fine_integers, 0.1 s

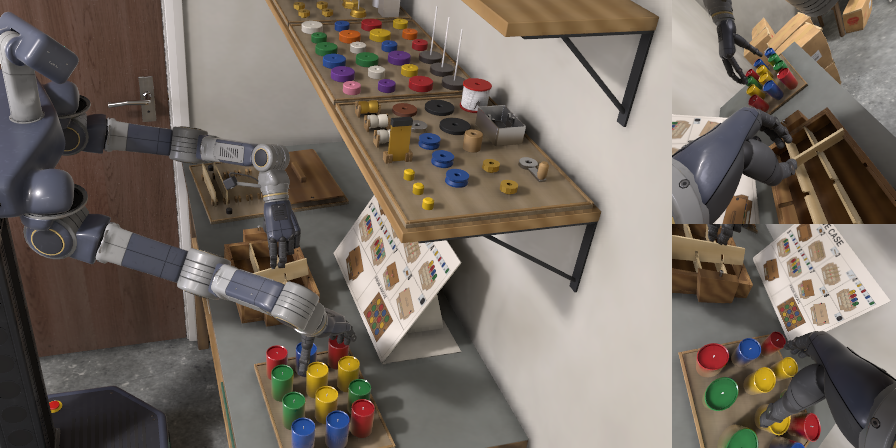R 568 -444 947, 0 0 -100, 73 68 0, 96, tips 15 -12 123, 21 106 124, 4 106 125, -13 107 122, -28 104 102. L 536 -116 946, 1 0 -100, -4 100 0, 24, tips 15 -27 124, 23 -66 125, 7 -66 125, -10 -40 66, -22 -39 60. Base. Camera 269 -1533 2026, 23 80 -56, 97 -24 5
56829,-44446,94744,12598,28769,15,9600,1501,-1206,12306,2111,10564,12424,397,10632,12533,-1252,10667,12163,-2812,10436,10223,53643,-11649,94628,-644,31356,57,2382,1543,-2710,12384,2341,-6593,12527,656,-6590,12541,-969,-4020,6578,-2164,-3886,5991,0,0,0

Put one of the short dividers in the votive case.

56839,-44447,94728,12595,28764,-6,9600,1492,-1200,12307,2112,10562,12425,393,10631,12533,-1256,10666,12164,-2816,10434,10224,53609,-11651,94353,-234,31362,-121,2034,1543,-3010,12484,2341,-6293,12527,656,-6290,12541,-972,-4012,6579,-2100,-3885,5975,-3,-3,2
